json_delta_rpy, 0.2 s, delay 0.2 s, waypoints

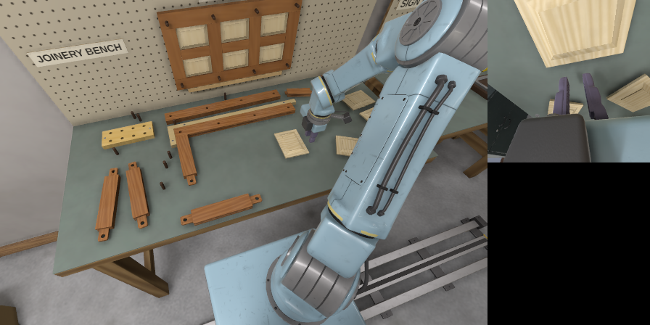R 449 -223 45, 0 -1 -100, 100 -4 0, 20. Base. Camera 10 162 634, 56 -19 -80, -31 -95 0

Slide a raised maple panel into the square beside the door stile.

{"arm": {"position": {"x": 0.0, "y": 0.8, "z": -16.7}, "rotation": {"roll": 0.0, "pitch": 0.1, "yaw": 0.0}, "grip": 0.65}}
